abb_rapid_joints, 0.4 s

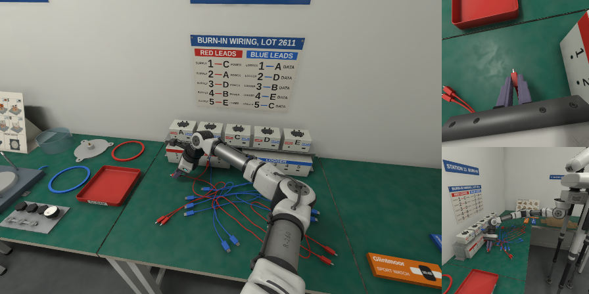R joints 27 76 -88 81 99 -64 -44, 800 268 52, -3 55 -84, 100 5 0, 11. Torso joints 654. Base. Head 7 39. Camera 255 11 657, 77 10 -63, 13 -99 0
MoveAbsJ [26.9,76.4,-88.5,81.2,98.6,-64.0,-43.9], vmax, fine, tool0;
g_MoveTo 10.7;
Set_torso [654.0];
Set_base [0.0,0.0,0.0];
Set_head [7.2,38.7];

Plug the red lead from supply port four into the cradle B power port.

MoveAbsJ [32.5,85.0,-87.1,92.8,94.1,-60.6,-16.3], vmax, fine, tool0;
g_MoveTo 0.0;
Set_base [-0.1,-0.1,0.0];
